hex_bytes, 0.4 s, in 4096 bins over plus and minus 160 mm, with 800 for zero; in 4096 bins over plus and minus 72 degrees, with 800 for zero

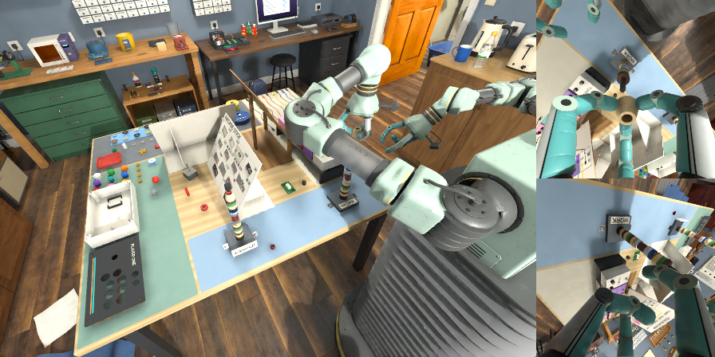R 422 599 755, -66 75 0, -75 -66 0, 50, tips 0 28 103, 31 17 147, -31 17 147. L 272 506 715, 0 100 -1, 17 -1 -98, 26, tips 0 23 132, 17 -10 132, -17 -10 132. Base. Camera 857, -4 70 71, 100 5 0

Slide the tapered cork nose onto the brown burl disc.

800800800800800800A628008008008008008008008008008277E282F800800800EBD8008008008008008007FE80E802800800800
